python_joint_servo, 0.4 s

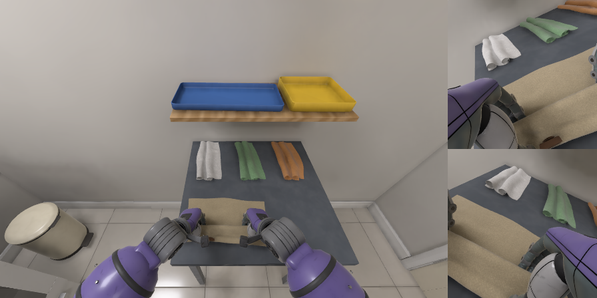R joints 9 21 -29 116 4 -67 41, 348 -77 25, -10 21 -97, 100 0 -10, 32, tips 15 24 125, 21 71 125, 4 71 125, -12 71 122. L joints 12 26 -35 116 4 -66 48, 349 75 26, -9 -21 -97, -100 0 9, 31, tips 16 -25 124, 21 -69 125, 4 -72 125, -13 -69 122. Torso joints 495. Base. Head 0 45. Camera 132 0 631, 71 0 -70, 0 -100 0
right.servo_j([0.158, 0.369, -0.512, 2.031, 0.065, -1.162, 0.718])
right.gripper.move(0.032)
right.move_thumb(0.015, 0.024, 0.125)
right.move_index(0.021, 0.071, 0.125)
right.move_middle(0.004, 0.071, 0.125)
right.move_ring(-0.012, 0.071, 0.122)
left.servo_j([0.215, 0.446, -0.607, 2.030, 0.065, -1.156, 0.836])
left.gripper.move(0.031)
left.move_thumb(0.016, -0.025, 0.124)
left.move_index(0.021, -0.069, 0.125)
left.move_middle(0.004, -0.072, 0.125)
left.move_ring(-0.013, -0.069, 0.122)
torso.move(0.495)
base.move(0.000, 0.000, 0.000)
head.move(-0.001, 0.780)

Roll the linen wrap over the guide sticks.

right.servo_j([0.307, 0.347, -0.507, 1.951, 0.258, -1.391, 0.695])
right.gripper.move(0.031)
right.move_thumb(0.015, 0.023, 0.125)
right.move_index(0.021, 0.070, 0.125)
right.move_middle(0.004, 0.070, 0.125)
right.move_ring(-0.012, 0.070, 0.122)
left.servo_j([0.353, 0.408, -0.589, 1.947, 0.283, -1.372, 0.782])
left.move_thumb(0.016, -0.024, 0.124)
left.move_index(0.021, -0.070, 0.125)
left.move_middle(0.004, -0.071, 0.125)
left.move_ring(-0.013, -0.070, 0.122)
